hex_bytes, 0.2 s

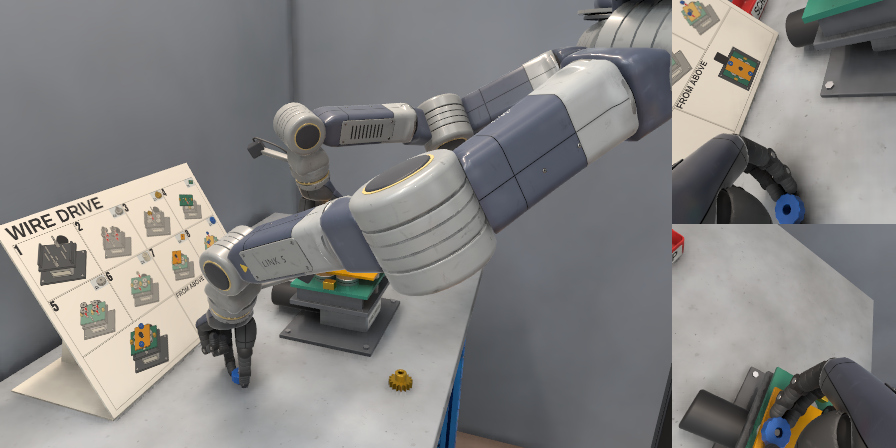R -40 348 870, -11 97 -20, 47 22 85, 20, tips 15 29 124, 24 64 125, 6 65 126, -10 40 65, -21 39 58. L -146 468 663, 5 99 -12, 41 -13 -90, 27, tips 14 -25 125, 24 -67 125, 5 -68 126, -10 -42 56, -22 -41 51. Base. Camera 486, 0 33 94, 100 0 0

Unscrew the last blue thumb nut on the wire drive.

800800800800800800F3480E83B7E07FF7D77F18007E57EF8008007E980C8007ED8048087EB800800800A8A80C8098008017F17FF8007DE8008028088357FB80D827800800800
